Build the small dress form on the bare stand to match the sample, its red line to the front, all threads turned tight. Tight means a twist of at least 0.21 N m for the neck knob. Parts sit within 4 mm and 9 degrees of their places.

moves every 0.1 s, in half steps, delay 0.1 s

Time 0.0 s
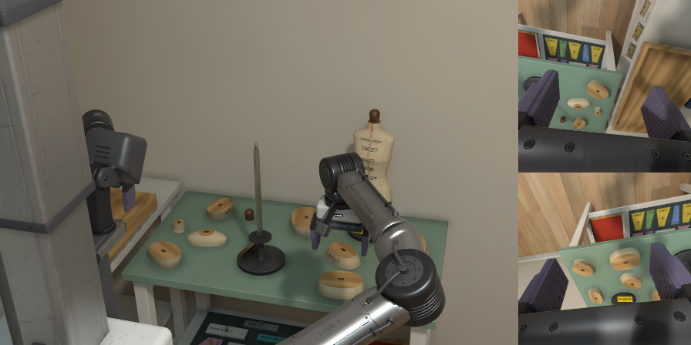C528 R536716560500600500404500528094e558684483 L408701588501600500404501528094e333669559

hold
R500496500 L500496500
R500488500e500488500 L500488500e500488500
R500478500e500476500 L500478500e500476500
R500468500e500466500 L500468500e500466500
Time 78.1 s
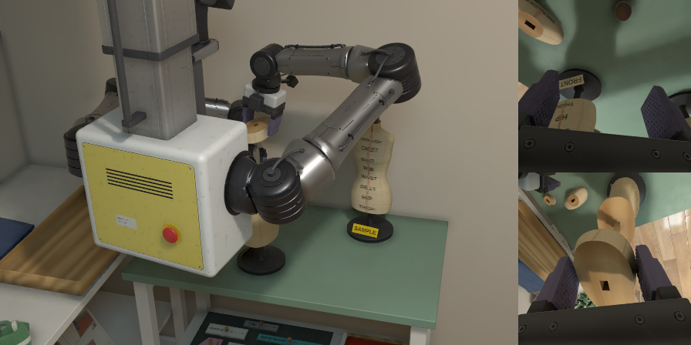C528 R494686654484598511583519447066e568634602 L481742696505599491589500546094e400678692

R498524503
R498526503
R501520503
R500518500
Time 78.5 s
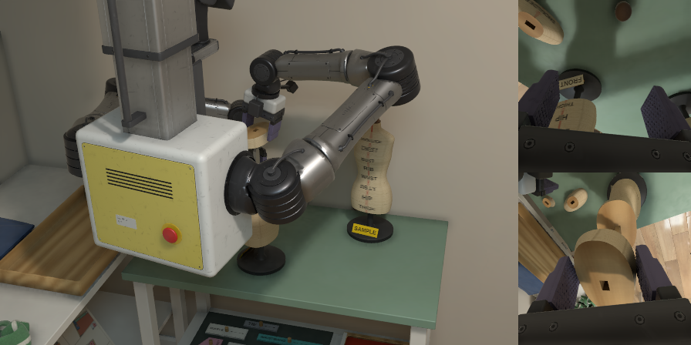C528 R493690655484598511582519447066e568636604 L481742696505599491589500546094e400678692

R501516498e498502503
R500510500
hold
hold
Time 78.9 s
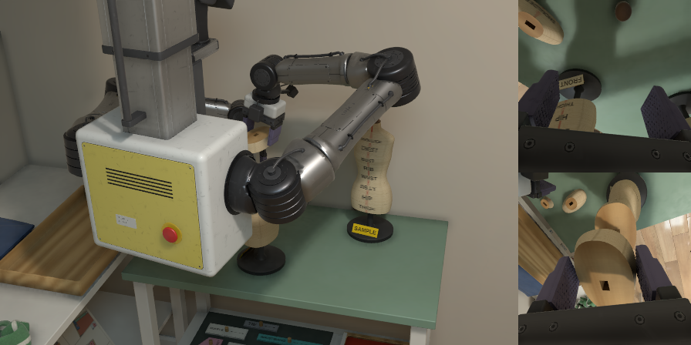C528 R493693655484598511582519447066e568637604 L481742696505599491589500546094e400678692

hold
R500512500
R500526500
R498534499
R500536500497500501500
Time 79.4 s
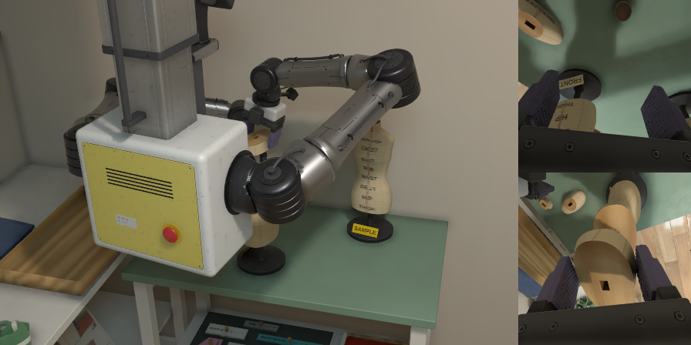C528 R493696655484598511582519447066e568638605 L481742696505599491589500546094e400678692

R500536500489498505500
R501538503478496514500e505542513
R501540503462492525500e508564517
R499542504449488533500e502584526
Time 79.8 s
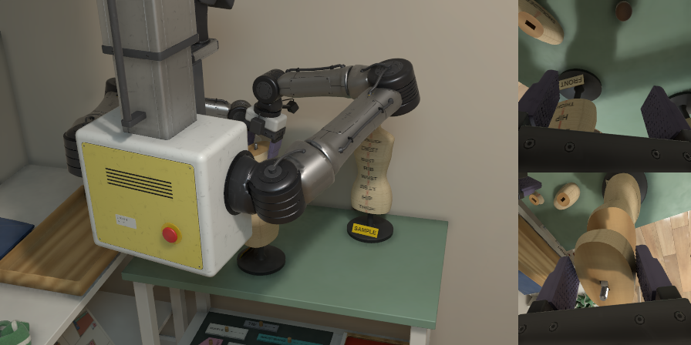C528 R493704654479598502582519446065e569645607 L481742696505599491589500546094e400678692

R498540503451488532500e498584525
R498532503462492527500e493570522
R498534503477496516500e493546514
R498534503491498506521
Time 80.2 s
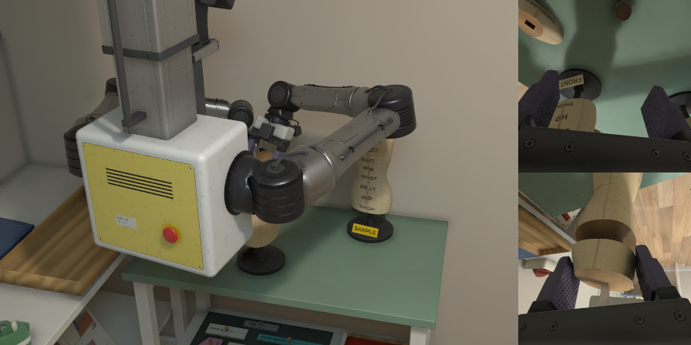C528 R493712654460585467582519447065e569661612 L481742696505599491589500546094e400678692

R499522502
hold
hold
hold
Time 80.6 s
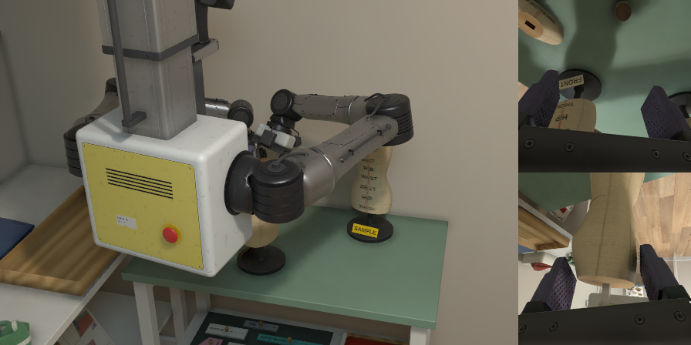C528 R493717654458583464582519447078e568665613 L481742696505599491589500546094e400678692

hold
hold
hold
R515474520501504498500 L477518487502480501497
R535450541503508495500 L452536475503458502500
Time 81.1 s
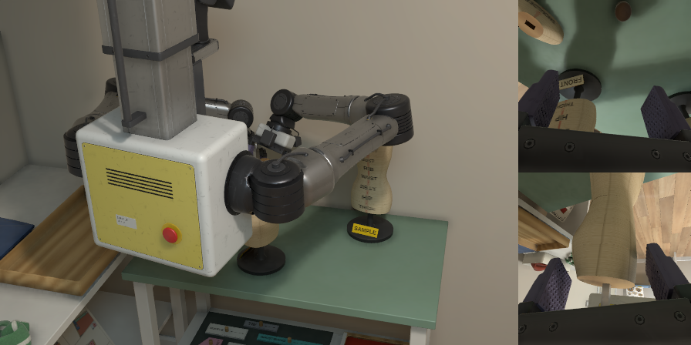C528 R493716655458583464582519446086e568665613 L481742696505599491588500547094e400678692

R556438545508524488500 L430552465505442503500
R574436540512544479500e525436464 L419558459507432504497
R591436533511558469500e529424450 L413564453507426504500
R599440526510566463500e524420446 L413566453506426506497
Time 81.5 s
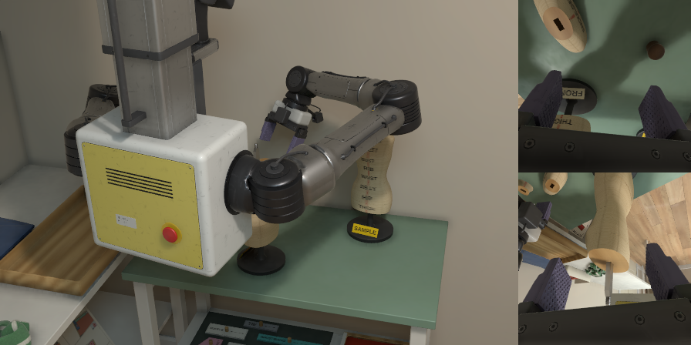C528 R507703664461590479569513429086e571656609 L465754688505600498558499581088e387682691

R599444521507568461500e515424450 L422572459503432507500
R597444520504566462500e503430461 L433576467503444507497
R581454516500554468500e495448475 L457568478502464504500
R560464512499538477500e492462487 L479554488500482500500
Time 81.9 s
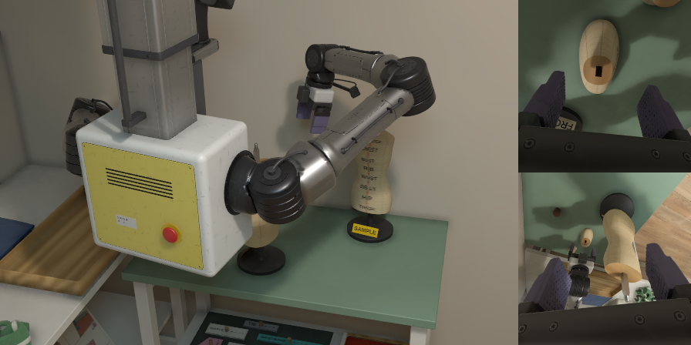C528 R528691669483598498529503404086e575640598 L449770680500600502516498599082e375690687

R532482507499520487500 L494530498500494500500
hold
R500502500
L499500502500500500497
L500500500500500500497
